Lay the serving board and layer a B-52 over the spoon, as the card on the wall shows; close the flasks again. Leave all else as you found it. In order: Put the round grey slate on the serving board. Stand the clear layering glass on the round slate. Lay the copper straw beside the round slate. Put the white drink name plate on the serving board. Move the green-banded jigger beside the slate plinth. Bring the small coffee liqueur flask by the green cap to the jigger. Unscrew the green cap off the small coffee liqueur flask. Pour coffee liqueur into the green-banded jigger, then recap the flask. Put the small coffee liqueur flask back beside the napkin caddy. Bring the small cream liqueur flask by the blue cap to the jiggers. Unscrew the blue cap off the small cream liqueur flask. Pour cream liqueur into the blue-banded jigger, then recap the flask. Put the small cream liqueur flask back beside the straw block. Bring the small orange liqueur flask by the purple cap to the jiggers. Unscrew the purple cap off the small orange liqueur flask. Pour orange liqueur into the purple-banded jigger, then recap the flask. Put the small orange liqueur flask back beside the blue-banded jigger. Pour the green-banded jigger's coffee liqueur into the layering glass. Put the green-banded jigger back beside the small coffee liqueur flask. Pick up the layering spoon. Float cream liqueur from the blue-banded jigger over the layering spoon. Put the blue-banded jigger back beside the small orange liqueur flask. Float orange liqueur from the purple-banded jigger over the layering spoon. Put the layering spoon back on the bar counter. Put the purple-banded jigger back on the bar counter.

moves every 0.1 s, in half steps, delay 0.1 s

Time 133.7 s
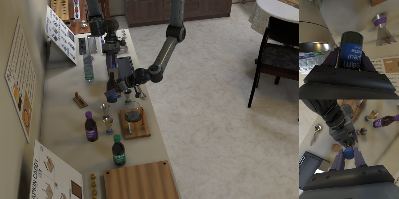C539 R441756640501594465449470419031e409729731 L433790630415553505475469408061e529730687

R495510496483490475500
R493508497491492482500e319460458
R496510500494494483500e355444474
R502512499
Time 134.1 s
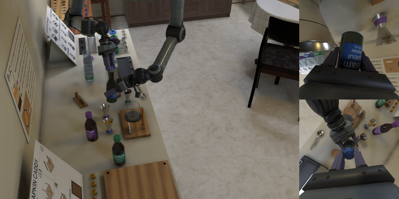C539 R440758639518588457449470419031e371721724 L433790630415553505475469408061e529730687

R499514491e464482491
R508514490502502503500e511506495
R509508492504504510500e549526496
R507502493509506515500e606548505
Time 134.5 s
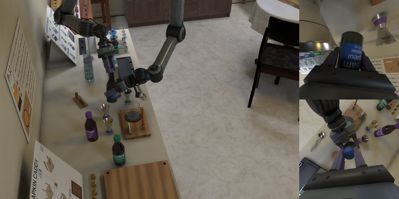C539 R441761638518588456449471419031e372722722 L433790630415553505475469408061e529730687

R502502496514508522500e656552517
R501504497516510526500
R499506498515510524500e610520496
R496508498512506519500
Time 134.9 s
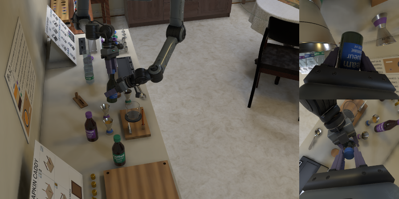C539 R442762637502594465449471419031e401730724 L434790630415553505475469408061e529730687

R495514496506502510500
R496516498502502503500
hold
hold
